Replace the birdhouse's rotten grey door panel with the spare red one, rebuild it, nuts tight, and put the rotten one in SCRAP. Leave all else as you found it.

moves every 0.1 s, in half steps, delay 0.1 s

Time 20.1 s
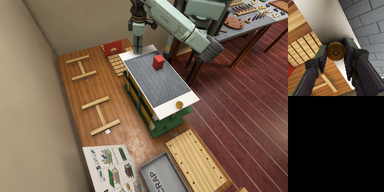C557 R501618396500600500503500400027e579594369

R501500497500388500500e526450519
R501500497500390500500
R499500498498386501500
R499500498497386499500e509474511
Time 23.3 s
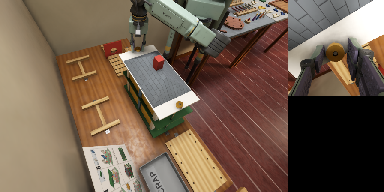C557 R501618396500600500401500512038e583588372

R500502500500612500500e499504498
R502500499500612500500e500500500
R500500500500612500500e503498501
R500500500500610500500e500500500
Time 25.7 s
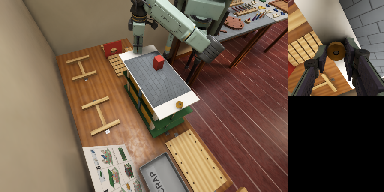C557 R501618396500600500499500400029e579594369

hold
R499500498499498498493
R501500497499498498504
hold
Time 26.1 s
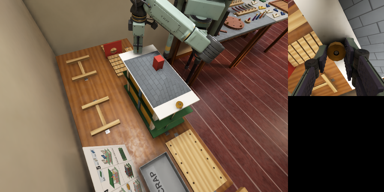C557 R501618396501600500499500400028e579594370

hold
R498500496498454501500
R498500496498406501500
R500500496498390501500
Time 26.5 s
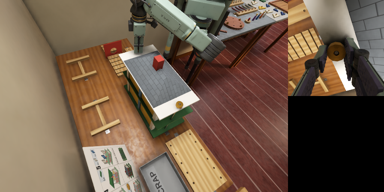C557 R501618396500600500522500403028e580593370

R500500496498388501500e527448521
R501500497498384501500
R501500497500388500500e513474514
R501500497500386500500e499498503
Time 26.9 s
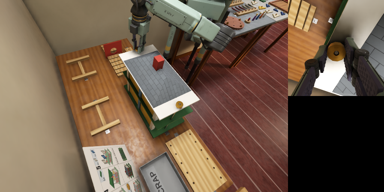C557 R501618396500600500587500450028e585583374

R501500497500386500500e499496503
R499500498500386500500e498498501
R499500498500388500500e501494502
R499500498500386500500e501496502
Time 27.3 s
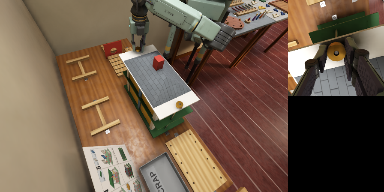C557 R501618396500600500595500531028e585582374

R499500498500386500500e497504497
R499500498500388500500e500500500
R499500498500388500500e501496502
R499500498500388500500e501500502
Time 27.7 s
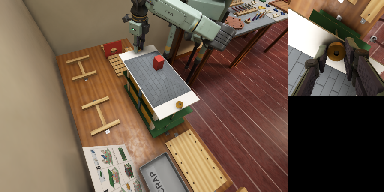C557 R501618396500600500539500592028e585582374

R499498498500390500500e500500500
R499498498500388500500e500500500
R499498498498390501500e500500500
R497498499498390501500e500500500
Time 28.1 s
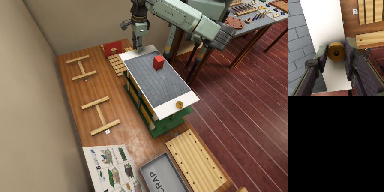C557 R502618396500600500450500586028e585582374

R497498499498388501500e500500500
R497498499498388501500e500500500
R497498499498390501500e503494503
R497498499500390500500e501498502
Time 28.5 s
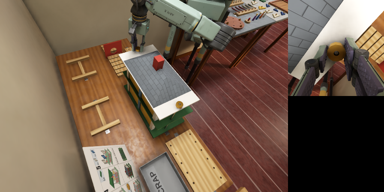C557 R502618396500600500402500521028e586582375

R497498499500388500500e499504498
R497498497498390501500e501496502
R497498497498396501510
R497500497498434501500
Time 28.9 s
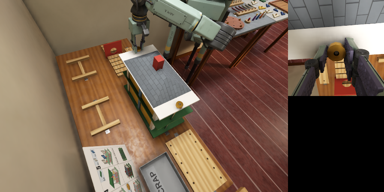C557 R502618396500600500413500451028e585582375

R499500498498478501500
R500500500500538500500e492520488
R500498500500588500500
R500500500500608500500
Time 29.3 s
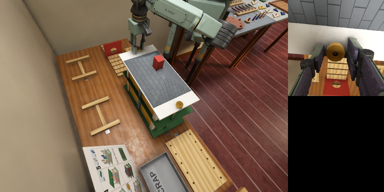C557 R501617396500600500412500452038e586580375

R500502500500610500500e478548479
R500500500500612500500
R500500500499608498500e489516494
R500500500499610498500e496496502
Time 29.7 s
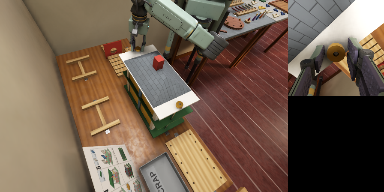C557 R501617396500600500406500533038e582590371

R500500500500612500500e500498500
R500500500500610500500e503496501
R500500500500610500500e500500500
R500500500500610500500e500500500
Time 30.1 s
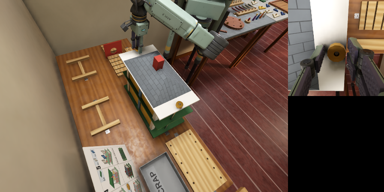C557 R501618396500600500461500592038e581590371

R500500500500612500500e503498501
R500500500500612500500e500502500
R500500500500612500500e501498502
R500500500500610500500e500500500
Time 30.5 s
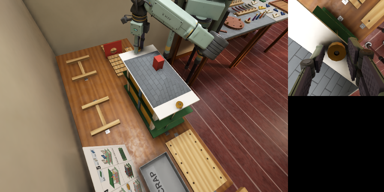C557 R501618396500600500543500590038e581590371

R500500500500610500500e500500500
R500500500500610500500e495506498
R500500500500610500500e497504499
R500500500500608500500e500498500
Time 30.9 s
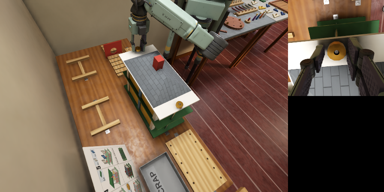C557 R501617396500600500595500530038e581590371

R500500500499612498500e497500499
R500500500499610498500e501496502
R500500500500610500500e500500500
R500500500500612500500e502500499
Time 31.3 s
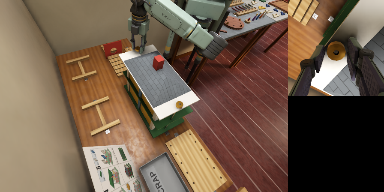C557 R501618396500600500586500449038e581590371

R500500500500610500500e503496501
R500500500500608500500e500502500
R500500500500604500485
R500500500500570500500
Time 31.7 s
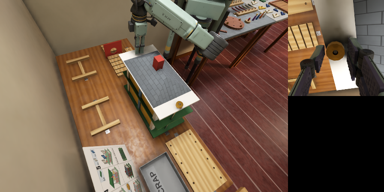C557 R501617396500600500512500401038e580592370

R500502500500528500500
R500500500
R501500497499500498500
hold
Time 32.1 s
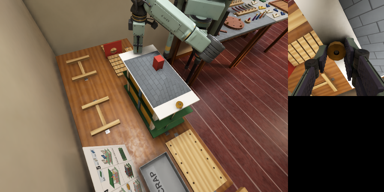C557 R501618396500600500499500400028e580594370

R501500497500498500494
hold
hold
R500500496499452498500
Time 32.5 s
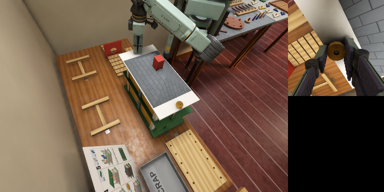C557 R501618396500600500499500400028e579594370

R500500496499406498500
R501500497498388501500e526450519
R501500497498386501500
R501500497500386500500
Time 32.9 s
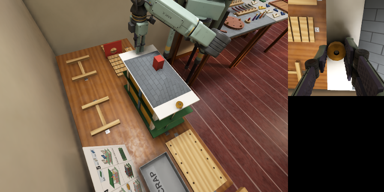C557 R501618396500600500560500420028e583587372

R501500497500388500500e509478511
R501500497499386498500e501496502
R502500499500386500500e502494504
R502500499500386500500e501496502
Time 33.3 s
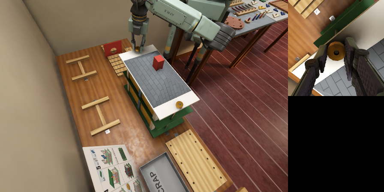C557 R501617396500600500600500491028e585582374

R500500500500390500500e497504497
R500500500500390500500e500498500
R500500500500392500500e498500501
R500500500500390500500e497506497
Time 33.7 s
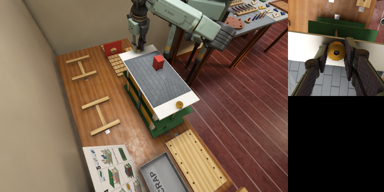C557 R501617396500600500573500568028e586581374

R500500500500388500500e501498502
R498500501500390500500e501498502
R497500499500388500500e501496502
R497500499500388500500e500498500
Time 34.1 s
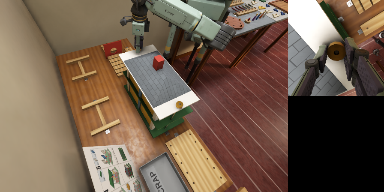C557 R502617396501600500498500600028e585582375

R497500499498390501500e498506496
R497500499498390501500e500502500
R497500499498388501500e501498502
R497500497498390501500e501498502
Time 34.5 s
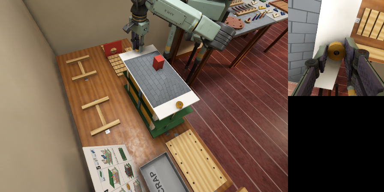C557 R502617396501600500418500558028e585582375

R497500497498390501500e500498500
R497500497498390501500e500500500
R497500497498388501500e500500500
R498500496498390501500e504492505
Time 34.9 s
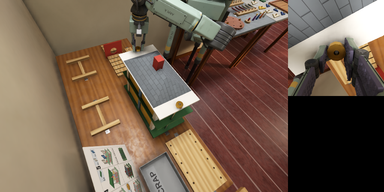C557 R502617396500600500402501478028e585582375

R498500496498398501510
R498500496498432501500
R498500496498480501500
R499500498500540500500e490522487
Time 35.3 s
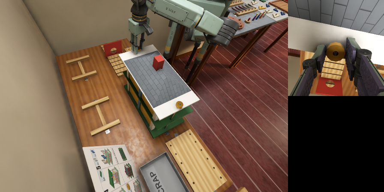C557 R501617396500600500424500435038e587578377

R500500500500586500500
R500500500500606500500
R500500500500612500500e475548478
R498500501500610500500
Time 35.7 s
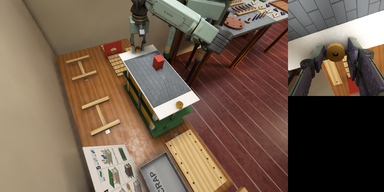C557 R501617396500600500400500502038e583587372

R500500500500612500500e488522492
R500500500499610498500e495506498
R500500500497610499500e500498500
R500500500500612500500e503496501
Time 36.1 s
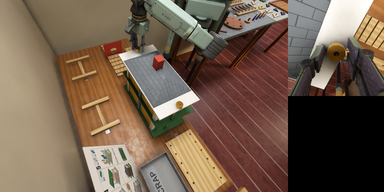C557 R501617396500600500427500568038e581590371

R500500500500612500500e502502499
R500500500500608500500e503498501
R500500500500610500500e500500500
R500500500500610500500e500500500
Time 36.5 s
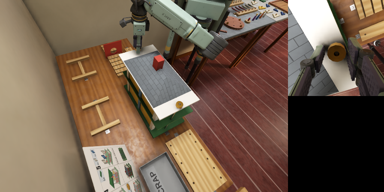C557 R501617396500600500513500599038e581590371

R500500500500608500500e503496501
R500500500500610500500e500500500
R500500500500612500500e501496502
R500500500500610500500e498500501
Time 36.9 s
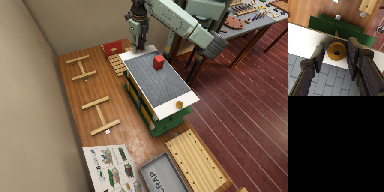C557 R501617396500600500575500566038e581590371

R500500500500612500500e500500500
R500500500500612500500e500498500
R500500500499612498500e497502499
R500500500499608498500e501498502
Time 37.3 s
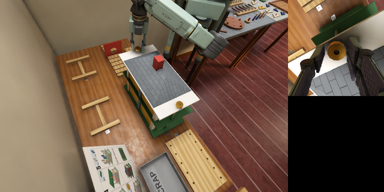C557 R501617396500600500597500477038e581590371

R500500500500610500500e500500500
R502500499500612500500e502500499
R500500500500612500500e503498501
R500500500500610500500e497504499
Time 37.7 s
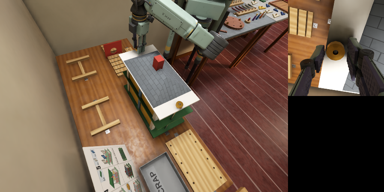C557 R501617396500600500558500418038e581590371

R500500500500604500485
R500500500500566500500
R500502500500526500500
hold
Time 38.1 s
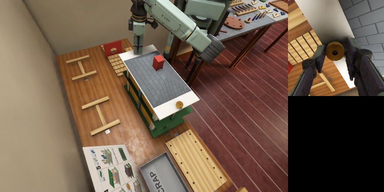C557 R501617396500600500501500400031e580593370

R499500498
hold
R499500498500500500494
hold
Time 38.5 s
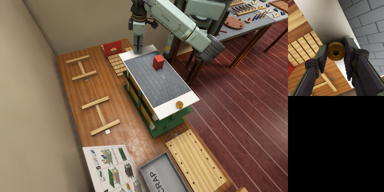C557 R501617396500600500499500400028e580593370

hold
R499500498500452500500
R499500498500406500500e522458514
R499500498500390500500
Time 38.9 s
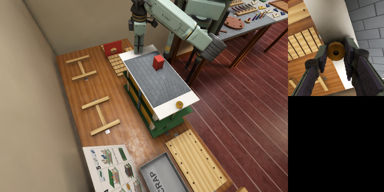C557 R501617396500600500522500402027e580592370

R499500498500386500500
R499500498500388500500
R499500498500386500500e510476513
R499500498500390500500e497502499
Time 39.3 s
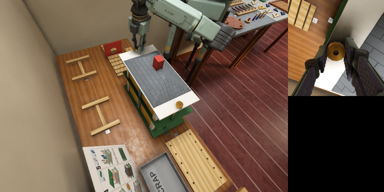C557 R501617396500600500592500460027e586581375

R499500498500388500500e497502499
R499500498500388500500e501496502
R499500498500386500500e501498502
R499500498500390500500e500500500
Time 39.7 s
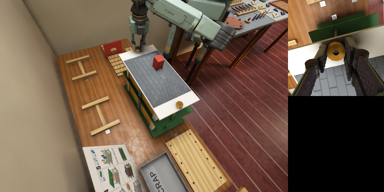C557 R501617396500600500594500533027e585582375

R499500498500390500500e497502499
R499500498500390500500e499502498
R499500498500388500500e502494504
R499500498500390500500e501498502
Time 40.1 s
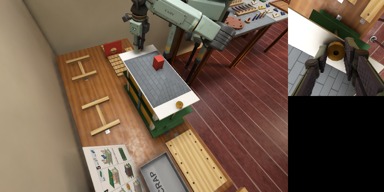C557 R502617396500600500540500592027e585582374

R499500498500388500500e497506497
R499500498500388500500e500498500
R499500498498388501500e500498500
R499500498498390501500e502496504
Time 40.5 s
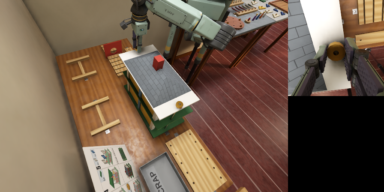C557 R502617396500600500459500591027e585581375

R498500496500388500500e501498502
R498500496500388500500e497504497
R498500496498388501500e500498500
R499500498498390501500e501496502
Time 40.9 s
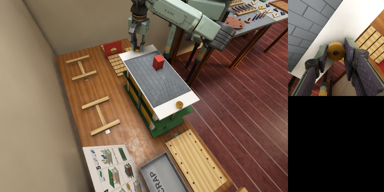C557 R501617396500600501405500530027e585582374

R499500498498388501500e497504499
R499500498500390500500e502492505
R499498498500396500500e506484508
R499496498498436501500e501496502
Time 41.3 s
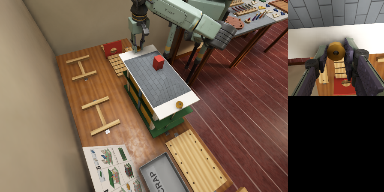C557 R501617396500600500419500442027e586580375

R499496498
R499496498e496508495
R499498498500500500500
hold
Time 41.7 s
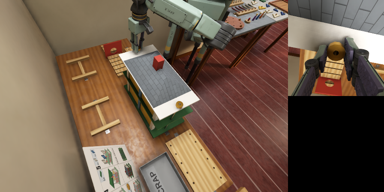C557 R501616396500600500424500435027e585581375

hold
R499490498500504500500
R502480499500510500500
R504464498498518501500
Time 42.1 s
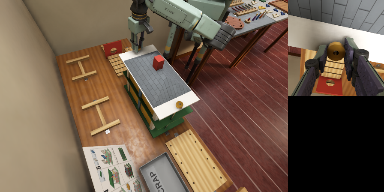C557 R501615396500600500423501436027e585581375

R510454493498524501500
R526462488500528500500
R543478478500532500500
R560490468500534500500e545528484
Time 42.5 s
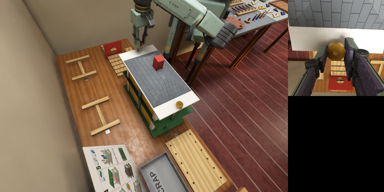C557 R505607394499600500413499451027e586580375

R572496461501536497500e553536481
R574500455501538497500e559534484
R573500454499538498500e568520495
R567500450499538498500e569506506
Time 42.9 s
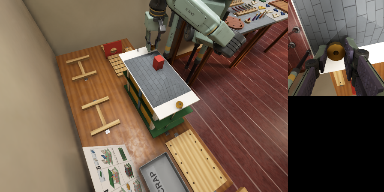C557 R520606385499600500403499477027e598586372

R562498443499538498500e567498511
R556500439500538500500e559498513
R554500434500538500500e553498515
R549500429499538498500e544498515
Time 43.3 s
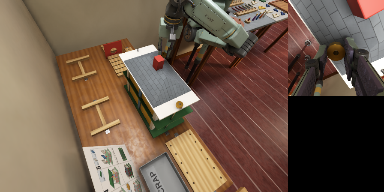C557 R535606371499600500400499509027e615587374

R546500427499538498500e534496513
R542502424500540500500e529498511
R541502422500540500500e524498509
R540500425497538499500e517498508
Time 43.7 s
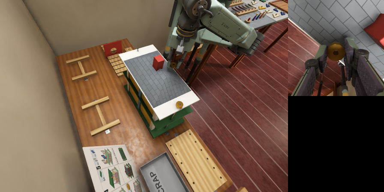C557 R545607354500600501407499537027e621587377

R540500425497538499500e511498506
R540500423498538501500e506498504
R541500420498538501500e503496503
R540502425498538501500e500500500
